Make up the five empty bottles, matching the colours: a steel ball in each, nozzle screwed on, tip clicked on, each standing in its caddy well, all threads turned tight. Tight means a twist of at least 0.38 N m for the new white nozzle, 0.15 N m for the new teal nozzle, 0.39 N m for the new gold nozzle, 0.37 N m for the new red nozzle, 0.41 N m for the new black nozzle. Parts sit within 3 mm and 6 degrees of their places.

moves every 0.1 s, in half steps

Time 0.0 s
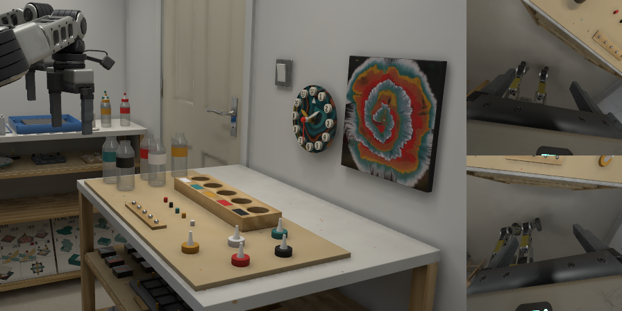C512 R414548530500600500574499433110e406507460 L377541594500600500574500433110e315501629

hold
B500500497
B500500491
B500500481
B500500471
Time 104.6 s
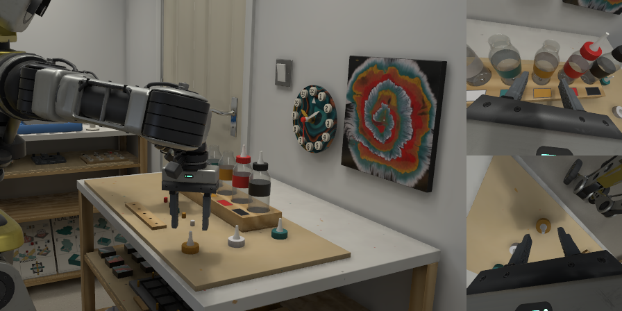C512 R480594511500600501400500509053e480526440 L489581589579557523529500404061e394534624

hold
R500500500500500500500 L500500500
hold
R500502500 L503502502
R502508501 L510508504
R503520499 L521516508
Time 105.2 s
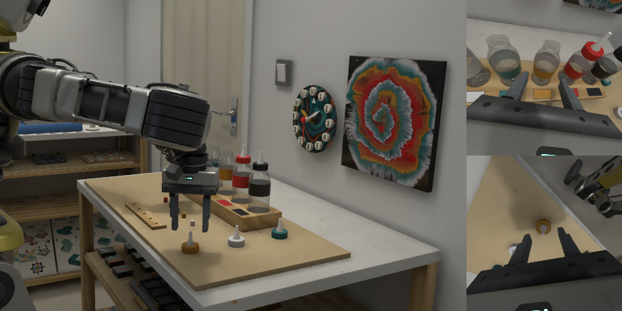C512 R480595511500600501400500509053e480526440 L490582589579557523529500404061e394535624

R501534498 L532526513e517508484
R501540498 L540532515e519510481
R500538500 L543532514e521512478
R500532500 L538528511e522514476
R500522500 L526518507
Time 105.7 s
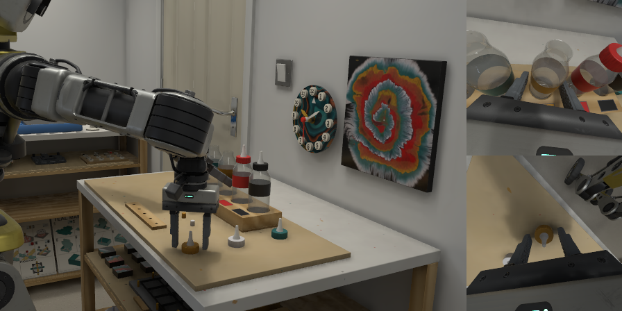C512 R481605511500600500400500509053e481528441 L500590593578557523529500404061e399538618

R500512500 L514510504
hold
R500502500
R500500500499500502472
hold
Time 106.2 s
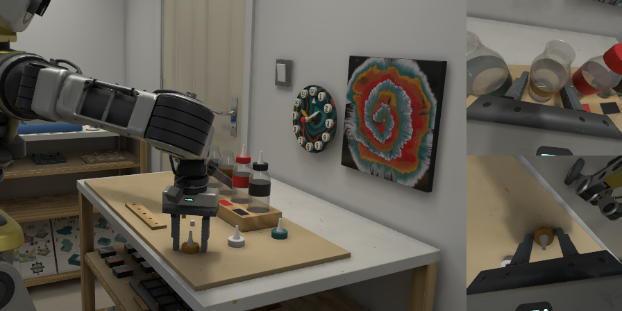C512 R481606511499600500400499509036e481529442 L501591593579557523529500404061e400538617

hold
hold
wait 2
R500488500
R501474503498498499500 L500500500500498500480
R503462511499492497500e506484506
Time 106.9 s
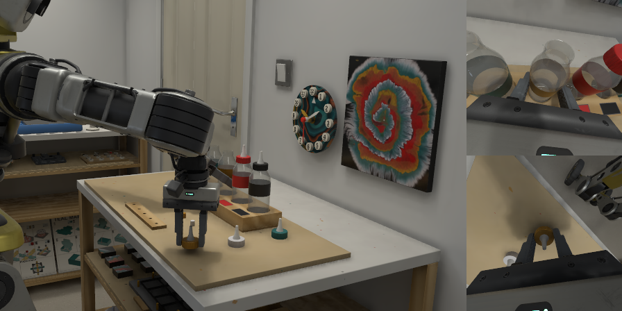C512 R481602511500600500400500508036e481528442 L501591593578557524529500404050e400539617

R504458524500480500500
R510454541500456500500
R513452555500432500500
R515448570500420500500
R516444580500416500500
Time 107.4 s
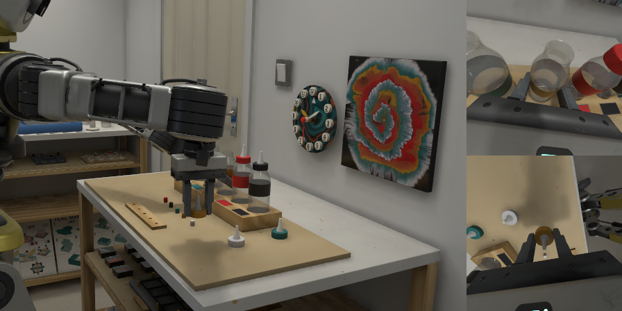C512 R484589525500600500410500456036e487525452 L501591593578557524529500404049e400539617

R518442586500416500500 L502502501
R519440587500416500500 L502506501
R519440587502416501500e517472583
R518442589502418501500
R518444589500418500500
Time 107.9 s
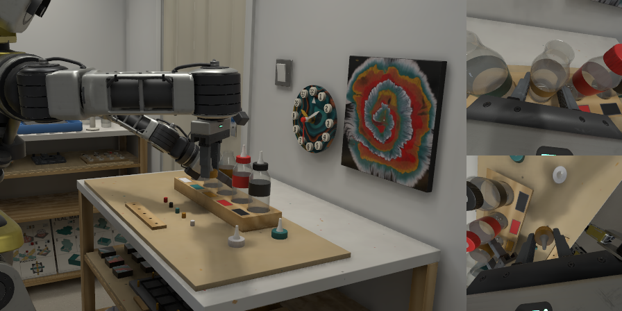C512 R489573549500600500467500406036e493519475 L501591593579557524529500404049e400539617

R518444589501416498500
R521450592501414498500
R523460596500412500500
R523474601500412500500
R523486601503414499500
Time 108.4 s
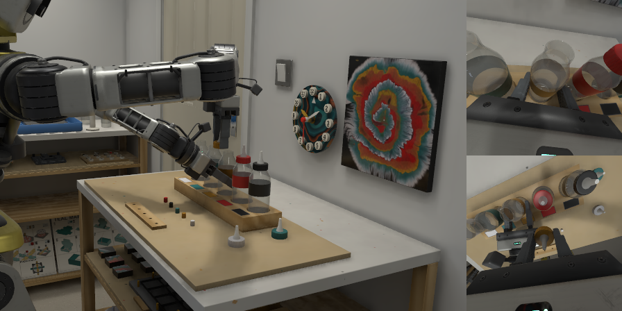C512 R495562575499600499545500411036e491515501 L501591593579557524529500404049e400539617

R523498596503420499500
R521506588501428498500
R515510563501448498500
R511508540501468498500
R508506517501484498500
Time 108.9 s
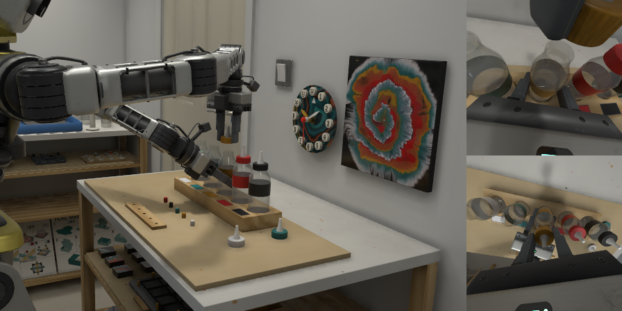C512 R499562592500600500582500443036e481515522 L501591593579557524529500404049e400539617

hold
hold
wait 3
R502500501
hold
R502502501
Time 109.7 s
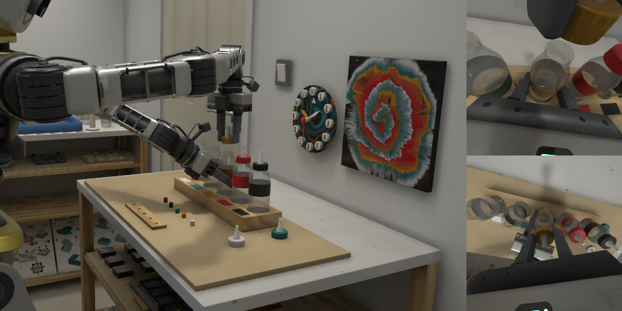C512 R499563592500600500583500444036e481515523 L501591593579557524529500404049e400539617

hold
hold
R502508501500488500500
R502518501500476500500
R502526501500476500500
R502528501500482500500
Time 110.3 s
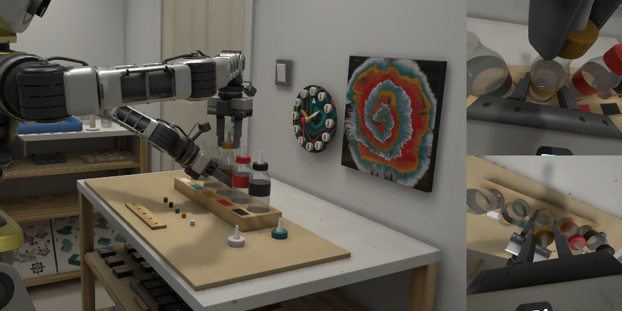C512 R499567592500600500590500456036e481517523 L501591593579557524529500404049e400539617

R502524501500490500500
R500520500
R500512500
hold
R502504501502500501500
hold
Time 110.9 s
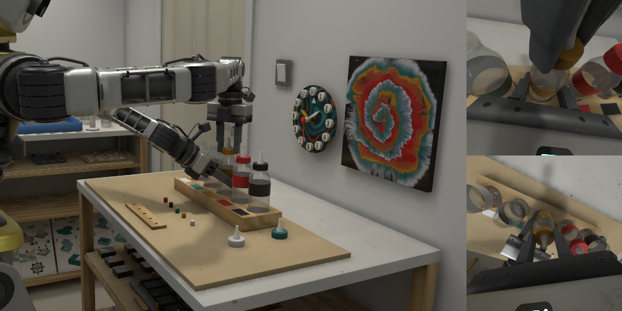C512 R499570592500600500591499459036e481519523 L501591593579557524529500404049e400539617

R502504501502508501500
R502504501502546501500
R502504501502588501500
R501504503502608501500
R501504503500614500500
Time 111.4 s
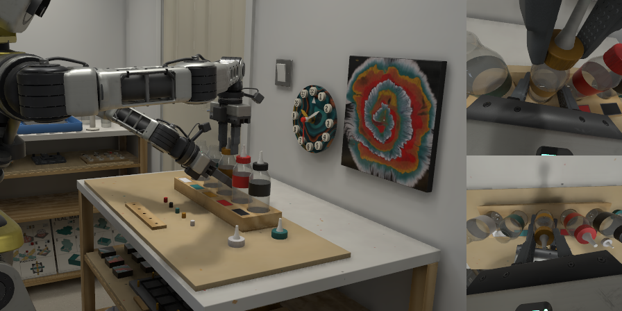C512 R499570592500600500558500419036e481519523 L501591593579557524529500404049e400539617

R501504503500614500500
R502504501502614501500 L500506500499500502500
R502504501502614501500
R502504501500614500500
R501504503500614500500
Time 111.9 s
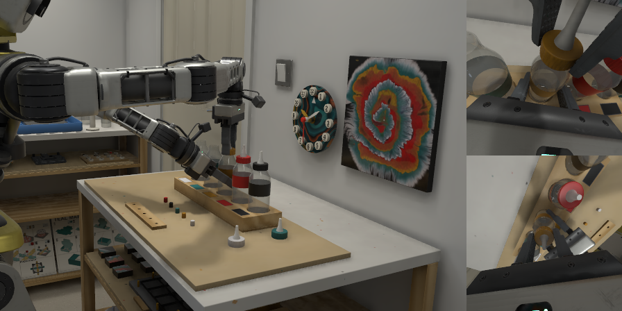C512 R499570592500600499459499409036e481519523 L501591593579557524529500404049e400539617

R501504503500614500500
R502504501500614500500
R502504501500614500500
R502504501500614500500
R502504501500614500500e501492498
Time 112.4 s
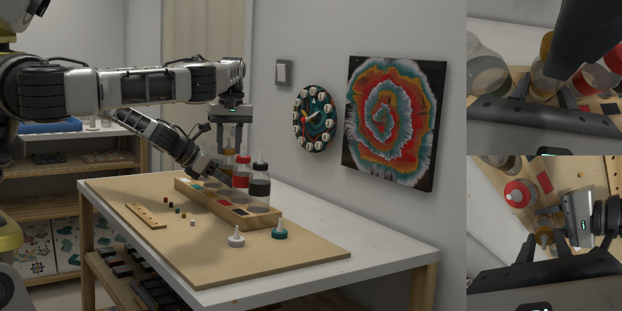C512 R499570592499600500401499489036e481519523 L501591593579557524529500404049e400539617

R502504501500614500500
R500504500500614500500
R500504500500614500500
R502504501500612500500
R502504501500612500500
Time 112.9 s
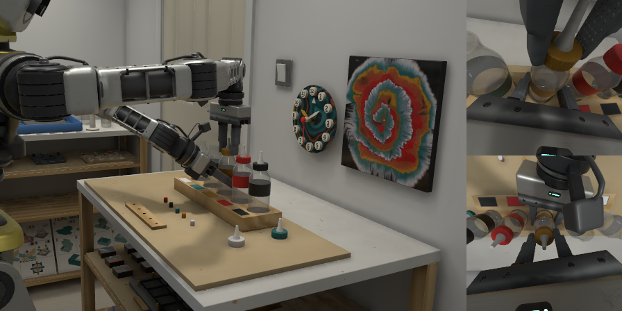C512 R499571592500600500441500581036e481518523 L501591593579557524529500404049e400539617

R500504500500614500500
R500504500499614502500
R500504500499612502500
R500502500499612502500
R500502500499614502500
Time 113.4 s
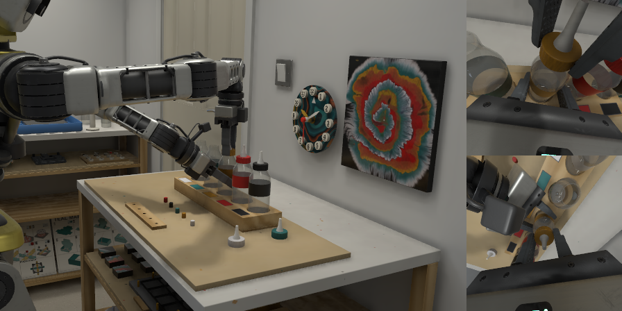C512 R499571592500600500540500592036e481517522 L501591593579557524529500404049e400539617

R500504500499614502500
R500504500499612502500
R500504500499612502500
R500502500499604502500
R500502500500566500500
